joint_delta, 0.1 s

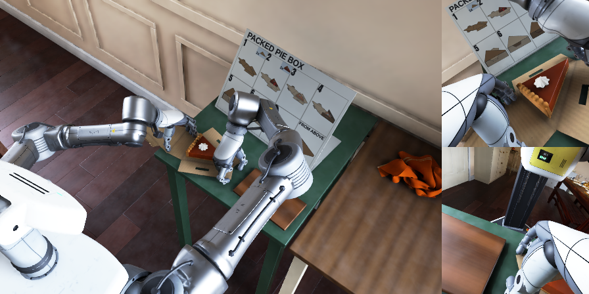R joints 89 37 -107 59 -47 97 56, 592 -166 6, -5 -26 -96, -94 35 -4, 28, tips 15 20 122, 17 81 124, 7 47 81, -11 43 71. L joints 50 38 -50 116 40 -77 53, 637 48 18, -3 -13 -99, -92 39 -3, 84, tips 10 -1 134, 25 -100 135, 7 -102 135, -11 -101 131. Torso joints 589. Camera -56 -399 1060, 55 24 -80, 42 -91 1

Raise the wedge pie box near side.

R500492500483502507493501t500500500i500500500m500500500r500500501 L491500497496499511494499t500500499i500500500m501502501r500500500
